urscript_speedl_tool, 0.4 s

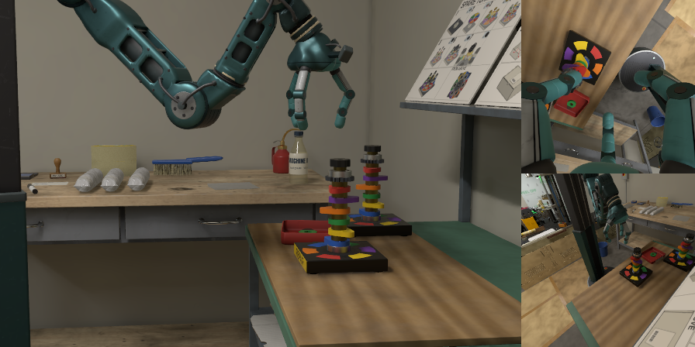R 99 62 1283, 0 100 0, -100 0 -6, 80, tips 0 -49 153, 42 24 153, -42 24 153. Base. Camera 1250, 0 13 99, 100 0 0

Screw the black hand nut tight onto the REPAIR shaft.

halt
